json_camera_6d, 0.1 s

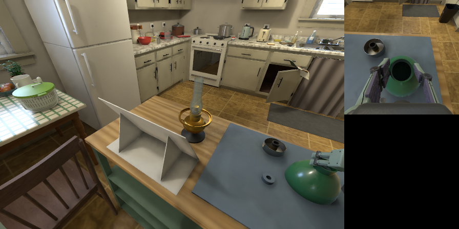R 531 168 503, 34 29 89, 85 31 -43, 57. Base. Head 29 35. Camera 1365, 0 -81 -58
{"arm": {"position": [0.531, 0.168, 0.503], "rotation": [0.395, -0.908, 0.139, 0.852, 0.305, -0.425], "gripper": 0.057}, "base": [0.000, 0.000, 0.000], "head": [0.499, 0.619]}

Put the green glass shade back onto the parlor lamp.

{"arm": {"position": [0.531, 0.165, 0.501], "rotation": [0.394, -0.908, 0.139, 0.852, 0.305, -0.426], "gripper": 0.050}, "base": [0.000, 0.000, 0.000], "head": [0.499, 0.618]}
